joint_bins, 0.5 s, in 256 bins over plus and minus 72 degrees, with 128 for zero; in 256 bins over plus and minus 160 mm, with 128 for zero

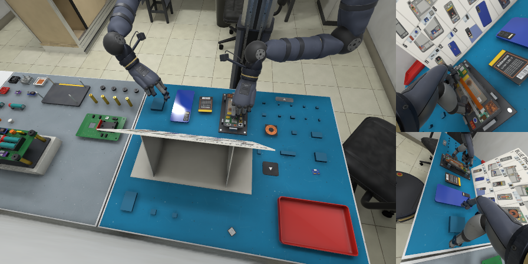R joints -14 48 -3 100 83 -66 -74, 354 -331 62, 0 1 -100, 29 96 1, 94, tips 15 -8 124, 24 101 126, 6 102 125, -10 40 66, -21 39 60. L joints 5 17 -63 107 -18 -78 63, 342 2 28, -5 0 -100, -100 7 5, 28, tips 16 -17 106, 16 -77 108, 6 -44 74, -10 -40 66, -21 -39 60. Torso joints 843. Base. Camera 804 9 649, -46 -18 -87, -27 96 -5

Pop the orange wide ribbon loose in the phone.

128 128 128 128 128 128 128 251 128 128 128 128 128 128 128 128 128 128 128 128 128 128 128 129 129 128 131 130 127 125 47 129 118 128 127 123 130 128 128 128 128 128 128 128 128 128 128 128 128 128
